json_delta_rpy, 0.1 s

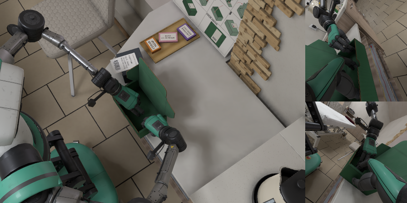R 487 -106 759, -3 23 -97, -12 96 23, 4, tips 16 43 123, 23 63 125, 6 62 125, -11 43 56, -22 42 51. L 478 28 745, 20 7 -98, -35 94 0, 70, tips 15 -4 125, 24 -89 126, 6 -89 125, -10 -40 66, -21 -39 59. Base. Camera 298 -542 2041, 19 38 -90, 85 -53 -5

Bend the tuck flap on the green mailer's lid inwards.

{"right": {"position": {"x": 7.1, "y": 0.7, "z": 0.1}, "grip": 0.00}, "left": {"position": {"x": 7.1, "y": 0.8, "z": -0.5}}}
